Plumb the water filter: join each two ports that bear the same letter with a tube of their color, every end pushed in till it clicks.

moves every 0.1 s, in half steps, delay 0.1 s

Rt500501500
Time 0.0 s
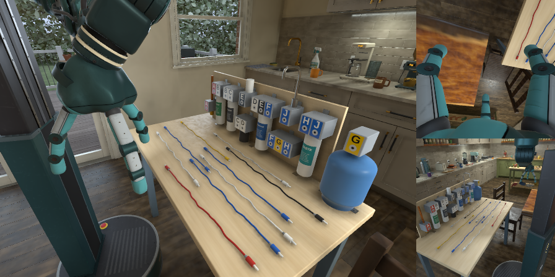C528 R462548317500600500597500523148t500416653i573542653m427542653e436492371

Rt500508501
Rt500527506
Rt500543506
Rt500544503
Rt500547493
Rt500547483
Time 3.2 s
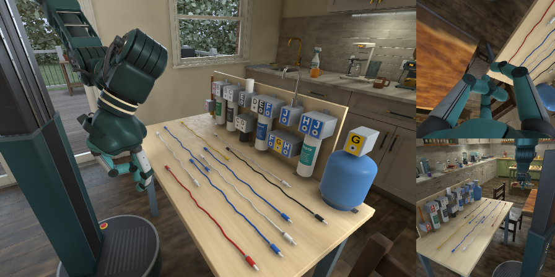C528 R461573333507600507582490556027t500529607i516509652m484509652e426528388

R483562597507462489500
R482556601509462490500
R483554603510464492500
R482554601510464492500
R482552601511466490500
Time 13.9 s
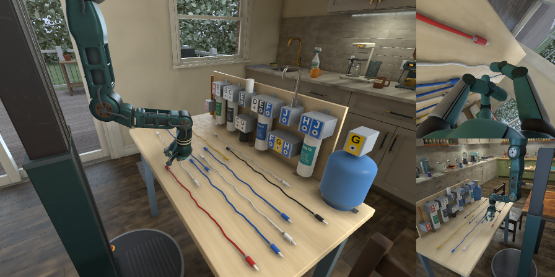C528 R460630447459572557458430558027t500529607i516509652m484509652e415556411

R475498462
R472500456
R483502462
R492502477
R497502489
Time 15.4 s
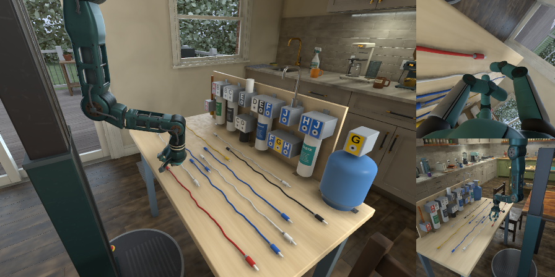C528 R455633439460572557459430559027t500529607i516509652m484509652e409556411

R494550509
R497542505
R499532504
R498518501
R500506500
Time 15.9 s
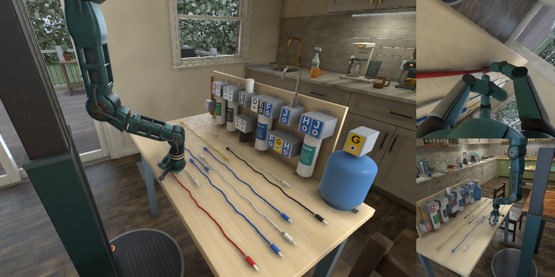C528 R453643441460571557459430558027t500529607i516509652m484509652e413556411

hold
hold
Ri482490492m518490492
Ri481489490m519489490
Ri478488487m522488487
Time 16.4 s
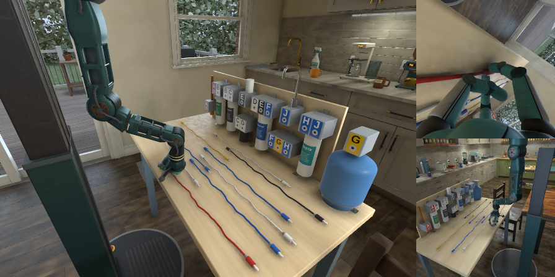C528 R453643441460572557459430559022t500529607i513507652m487507652e413556411

Ri477486483m523487483
hold
hold
hold
hold
hold
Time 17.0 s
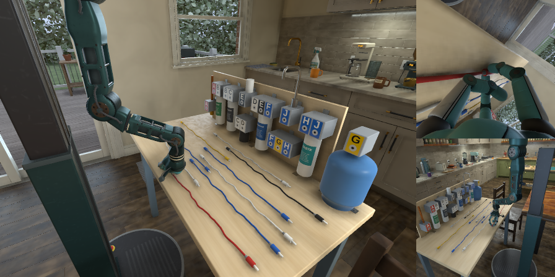C528 R453643441460572557459430559021t500529607i512507651m488507651e413556411

hold
hold
R501472504500502500500
R498444516498508501500
R489440543497518503500
R482450570496528507500
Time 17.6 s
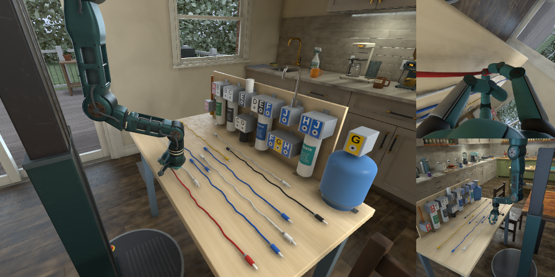C528 R453635445463572558463431562021t500529607i512507651m488507651e408556410

R478458585496534509500
R479462588495536511500
R479464590497536512500
R480462592497536512500
R480462594497538512500
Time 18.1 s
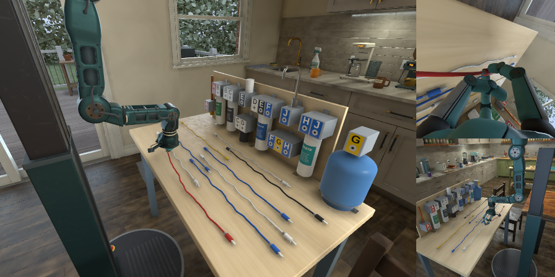C528 R448625467476573564490432573021t500529607i512507651m488507651e409555404

R477460595499538512500
R477460597499538512500
R478460600499540512500
R478460600501540513500
R478460600501540513500
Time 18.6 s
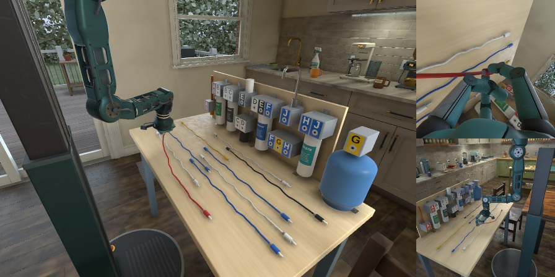C528 R442615492493573568522434572021t500529607i512507651m488507651e417556409

R479460598503538513500
R477460597503538513500
R478462591503536511500
R482466584503532511500
R486472569502526509500
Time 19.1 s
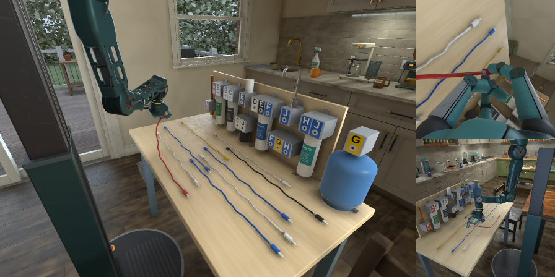C528 R437604518509571570552437558021t500529607i512507651m488507651e422556423

R489478551502520507500
R493488527501512502500
hold
R500498500502500501500
hold
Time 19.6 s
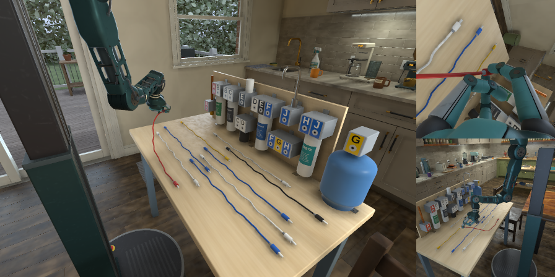C528 R435602524513571569557438553021t500529607i512507651m488507651e423555429

hold
hold
B501500500
B509500500
B523500500
R504502501 B539500500
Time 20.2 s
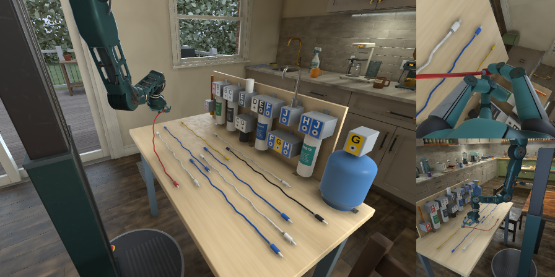C528 R437602524513570570557437553021t500529607i512507651m488507651e426555431

B551500501
B557500500
R507504504498500501500 B555500500
B547500500
R493496496 B534500500
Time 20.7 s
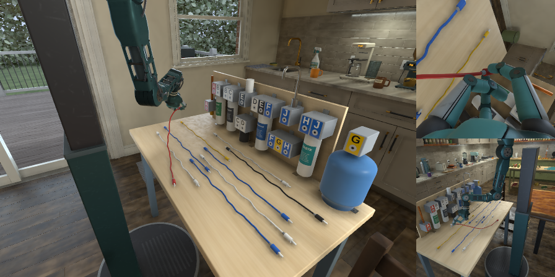C528 R461603539512571569558438553021t500529607i512507651m488507651e449555445

B518500500
hold
hold
hold
hold
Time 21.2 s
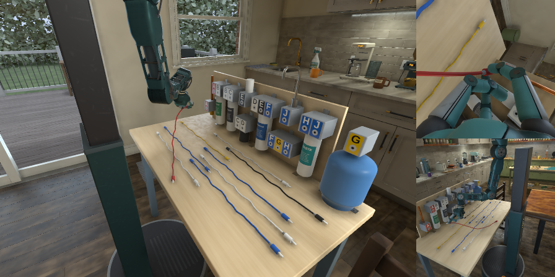C528 R465602542513571569557438553021t500529607i512507651m488507651e453555447

hold
hold
hold
hold
hold
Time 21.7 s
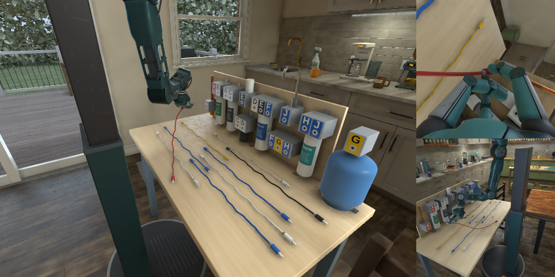C528 R465602542513571569557438553021t500529607i512507651m488507651e453555447

hold
R502508501e500506500
R502522501e500522500
R500538500e500538500
R498550499e500546500
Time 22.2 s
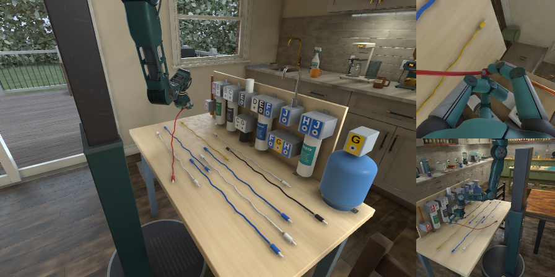C528 R465605542513571569557438553021t500529607i512507651m488507651e453559447

R498554499e500546500
R500550500e500544500
R500546500e500544500
R500544500e500544500
R501538498e500544500
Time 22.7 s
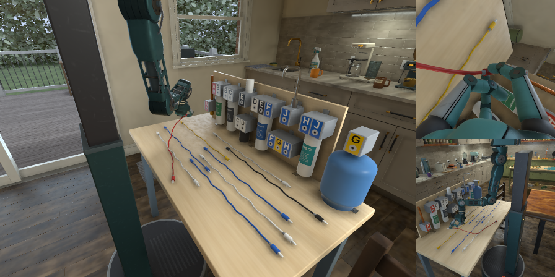C528 R465618542513571569557438553021t500529607i512507651m488507651e453570447

R501526498e500540500
Re500524500
hold
hold
R500502500
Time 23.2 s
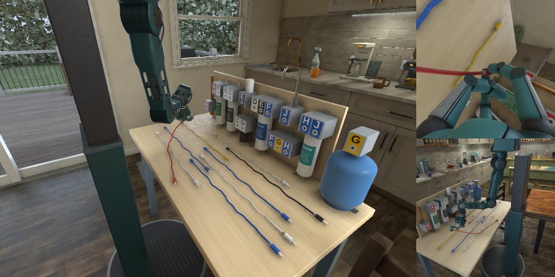C528 R465623542513571569557438553021t500529607i512507651m488507651e453576447

hold
R503500505500502500500
R513492520503510503500
R526486536506520508500
R538480553508528510500
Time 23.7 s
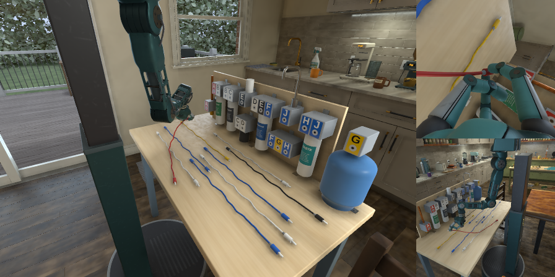C528 R468621546516570570562438548021t500529607i512507651m488507651e454575450

R545480564508532510500
R549478573508534508500
R549480575510534509500
R545482572510532509500
R542486563509528506500
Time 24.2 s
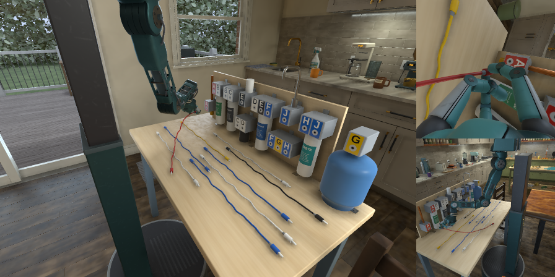C528 R480616564530566568578441522021t500529607i512507651m488507651e458570465

R533490548505520503500
R524492533503514503500
R514496518
R504498507502504501500
hold
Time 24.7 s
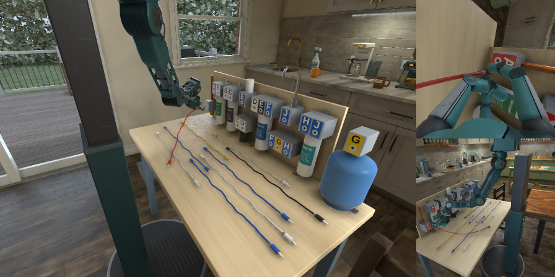C528 R486615571537565566581443511021t500529607i512507651m488507651e461566472

hold
R500500500
hold
hold
hold
hold
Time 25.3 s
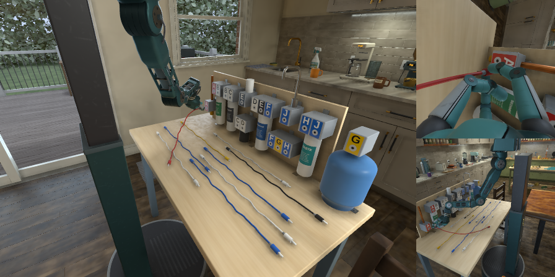C528 R486615572537565566581443511021t500529607i512507651m488507651e461566472

hold
R500504508
R500508516501502498500
R498514524501504498500
R497516526501506498500
R502512525
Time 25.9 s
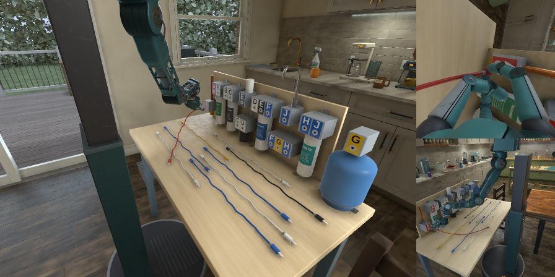C528 R486617576539564566581442509021t500529607i512507651m488507651e461563476

R505508520502502499500
R509504513
R511502507
R511500507
R511500507
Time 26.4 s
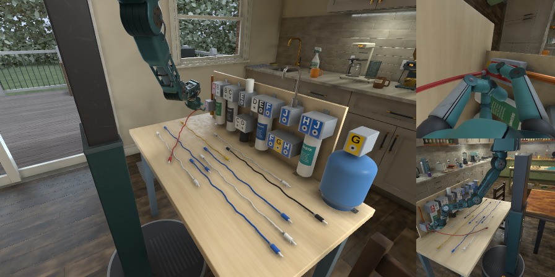C528 R488618579540563566580441507021t500529607i512507651m488507651e462560480

R509500504
R507500504
hold
hold
hold
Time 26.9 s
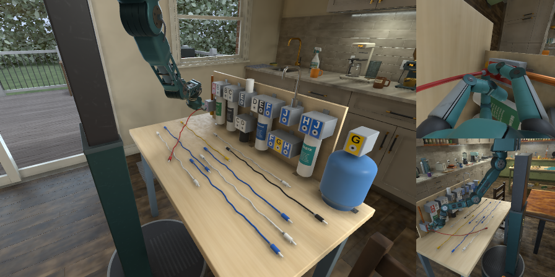C528 R489618580540563566580441507021t500529607i512507651m488507651e463559481

hold
R507500504
R514500508
R520498511
R522498512
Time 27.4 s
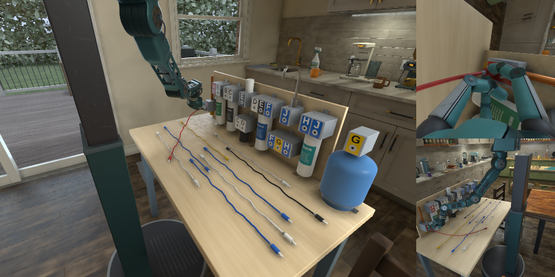C528 R491619581540564566580441508021t500529607i512507651m488507651e464558483

R523498514
R525498515
R521498514
hold
R513498507
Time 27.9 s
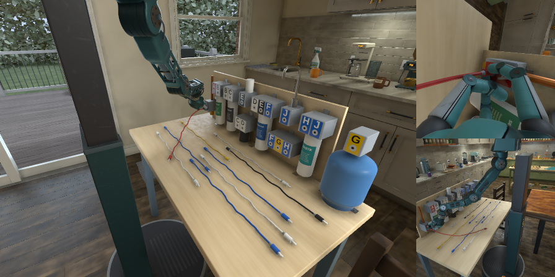C528 R492619582540564566581441508021t500529607i511507650m488507650e465556485

R509498504
R504498501
R499498498
R499498498
hold
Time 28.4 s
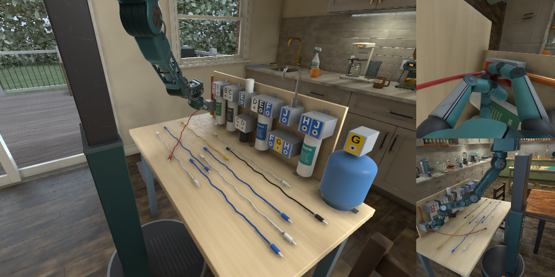C528 R492619582540563566580441508021t500529607i512507651m488507651e464557483

hold
Ri495497496m504497497
Ri510506499m493504500
Ri512507498m490506499
Ri512507498m489506499
Ri503502501m497502501
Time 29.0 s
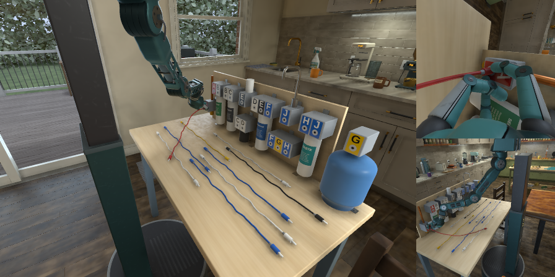C528 R492618582540563566580441507035t500529607i521512649m480512650e464557483

Ri496498503m504498502
Ri493496503m506496502
Ri494497502
Rm503498501
hold
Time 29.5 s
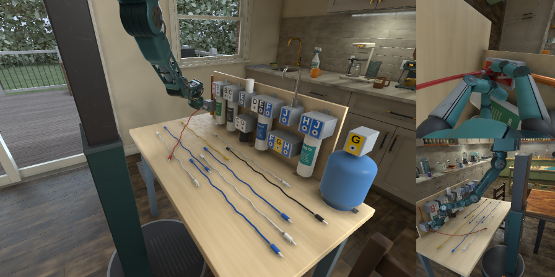C528 R492618582540563566580441507028t500529607i516509652m484509652e464557483

hold
hold
R496476482
R492454461498504499500
R485448432494514498500
R477456413493526496500
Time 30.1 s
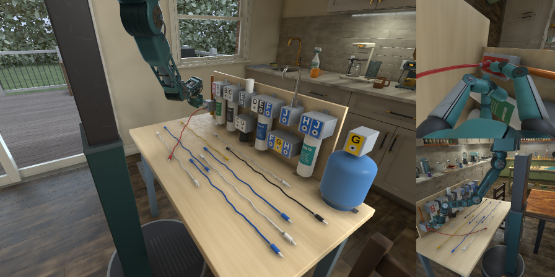C528 R490611574543564563581441506027t500529607i516509652m484509653e461564475

R473466404489534493500
R471474404489538495500
R471482406487540495500
R472492410486540496500
R475500415488540497500
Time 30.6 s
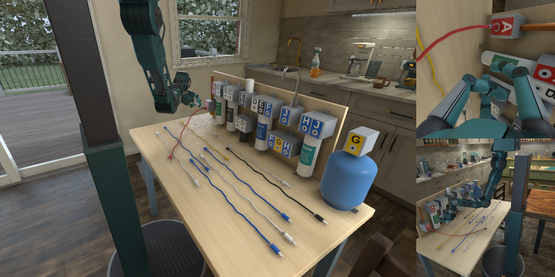C528 R484605549562567540577437487027t500529607i516509652m485509653e453572461

R476506417488540499500
R476512419488540499500
R475514423490540499500
R476518426489540501500
R479520424489538501500
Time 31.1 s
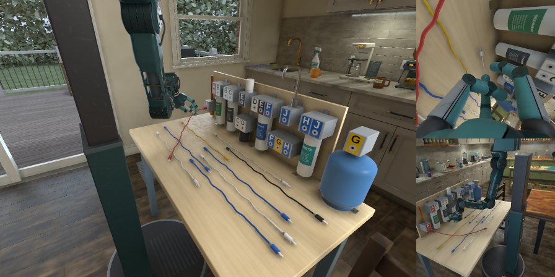C528 R478608528571570510568435467027t500529607i516509652m485509653e449574453

R479520424489538503500
R478520426489540503500
R479520428491540504500
R479520428491538504500
R481518429490538506500
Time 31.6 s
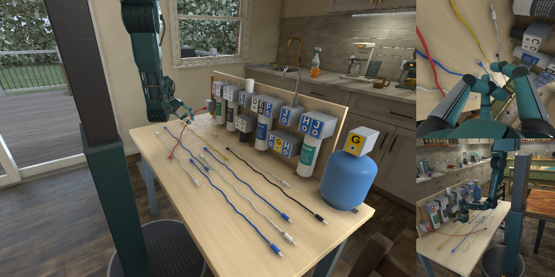C528 R472614508567571480556433451027t500529607i516509652m485509653e448576447

R483518429490540506500
R485518432492540506500
R484518434492540506500
R484516436494538507500
R484516436494538507500
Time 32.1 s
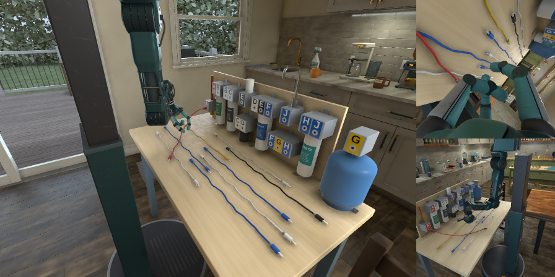C528 R467618490551572453540432439027t500529607i516509652m485509653e448577441

R486516436494540507500
R486516436494540507500
R486516436494540507500
R488516435496538509500
R489514439497536510500
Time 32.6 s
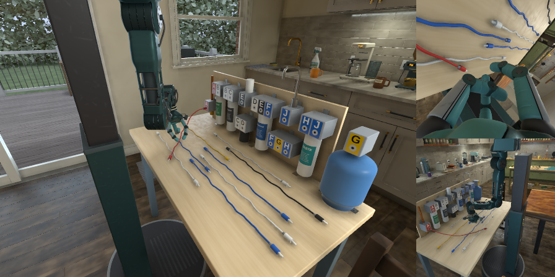C528 R463622472527572436522431431027t500529607i516509652m485509653e449577432

R489512446498532508500
R490510458497524503500
R493508471497516503500
R496504484499510502500
R498502491
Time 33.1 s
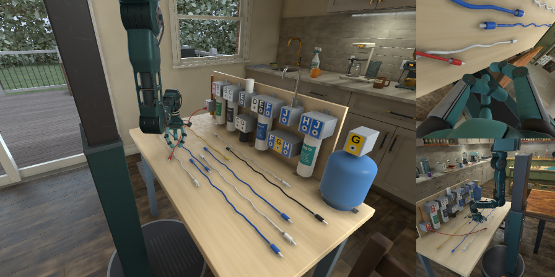C528 R460625462510572431511431429027t500529607i516509652m485509653e448577424

R501500498
hold
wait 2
Ri504503501m495503500
hold
Ri504502500
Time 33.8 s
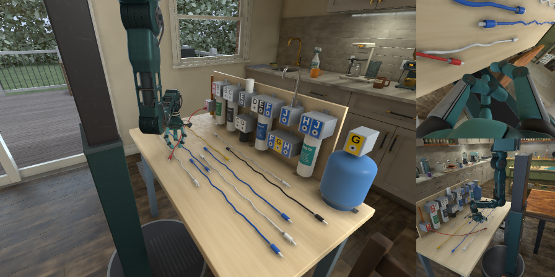C528 R460625462510572431510431429031t500529607i518511653m482511653e448577424

Ri502501500
hold
hold
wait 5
R485518509502494501500
R470536519502488501500
